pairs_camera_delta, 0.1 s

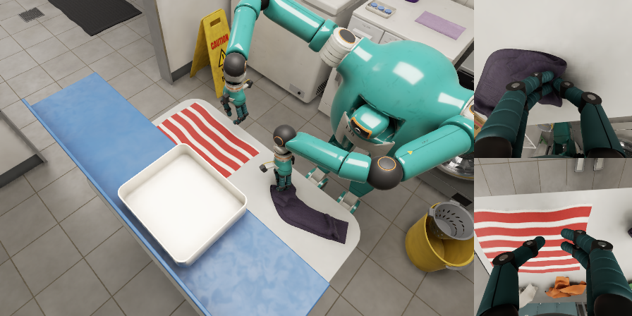R -13 -155 1104, -3 55 83, 71 59 -37, 24, tips 0 -21 145, 12 20 147, -12 20 147. L 160 101 1095, 5 73 68, -29 -64 71, 0, tips 0 8 146, 12 -6 147, -12 -7 147. Base. Camera 1809, 2 -55 -83

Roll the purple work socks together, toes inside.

R: position x=+0 y=+0 z=+0 grip=+1 thumb thumb_x=+0 thumb_y=+0 thumb_z=+0 index index_x=+0 index_y=+0 index_z=+0 middle middle_x=+0 middle_y=+0 middle_z=+0 | L: position x=+0 y=+0 z=-1 rotation rx=+0.8 ry=-0.1 rz=+0.1 thumb thumb_x=+0 thumb_y=-33 thumb_z=-22 index index_x=+0 index_y=+26 index_z=-15 middle middle_x=+0 middle_y=+27 middle_z=-16 | base forward=+0 left=+0 turn_left=+0.0
